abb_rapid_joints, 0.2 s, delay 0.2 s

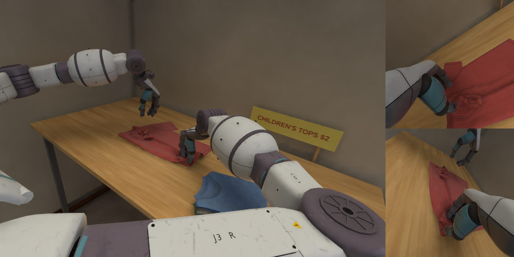R joints 121 53 -87 105 86 -52 0, 773 -139 828, 1 1 -100, 61 79 1, 20, tips 21 38 153, 30 78 155, 5 78 154. L joints 124 37 -77 85 72 -87 44, 870 150 921, -27 3 -96, -96 4 27, 45, tips 22 -25 153, 29 -90 154, 6 -91 155. Torso joints 276. Base. Camera 126 -459 1321, 81 38 -44, 47 -88 9
T_ROB_R: MoveAbsJ [120.7,52.7,-86.7,104.8,86.5,-52.2,-0.4], vmax, fine, tool0;
T_ROB_R: g_MoveTo 20.0;
T_ROB_R: Set_thumb [21.2,37.9,153.0];
T_ROB_R: Set_index [29.8,78.1,154.8];
T_ROB_R: Set_middle [5.2,78.4,154.3];
T_ROB_L: MoveAbsJ [124.4,36.7,-76.9,85.5,71.7,-87.2,44.0], vmax, fine, tool0;
T_ROB_L: g_MoveTo 45.2;
T_ROB_L: Set_thumb [21.6,-25.3,153.1];
T_ROB_L: Set_index [29.5,-90.5,154.3];
T_ROB_L: Set_middle [5.5,-91.2,154.7];
Set_torso [276.0];
Set_base [0.0,0.0,0.0];

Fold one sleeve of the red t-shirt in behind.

T_ROB_R: MoveAbsJ [120.3,52.7,-86.8,104.7,86.2,-51.9,-0.5], vmax, fine, tool0;
T_ROB_R: g_MoveTo 20.1;
T_ROB_R: Set_thumb [21.1,37.9,152.9];
T_ROB_R: Set_index [29.8,78.5,154.5];
T_ROB_R: Set_middle [5.2,78.2,154.2];
T_ROB_L: g_MoveTo 45.0;
T_ROB_L: Set_thumb [21.4,-25.4,153.1];
T_ROB_L: Set_index [29.6,-91.2,154.3];
T_ROB_L: Set_middle [5.8,-91.6,154.4];
Set_base [-0.1,0.0,0.0];
